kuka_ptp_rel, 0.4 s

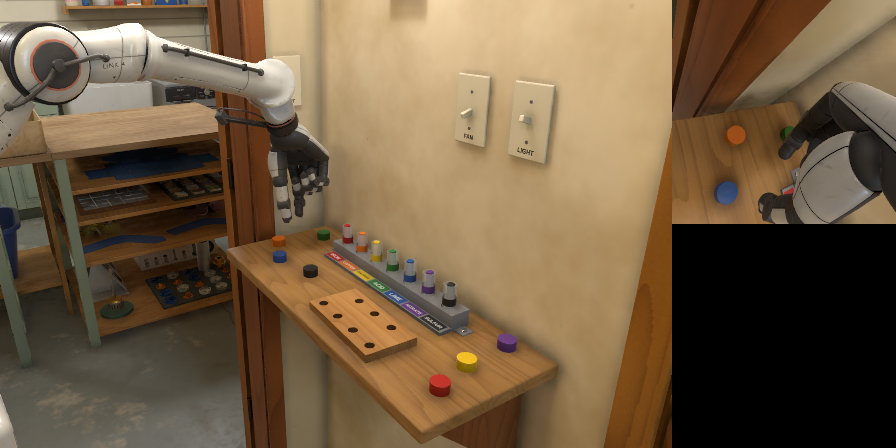R joints -11 44 62 -8 57 -43, 799 170 106, -11 -19 -98, 82 54 -20, 29, tips 21 31 177, 22 101 179, 9 61 105, -14 58 93, -30 56 85. Torso joints 483. Camera 161 -786 528, 58 73 -37, 78 -62 -1

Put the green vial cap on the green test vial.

PTP_REL {A1 0.74, A2 1.34, A3 0.15, A4 11.31, A5 -4.65, A6 -20.70}
GRIP(28.2)
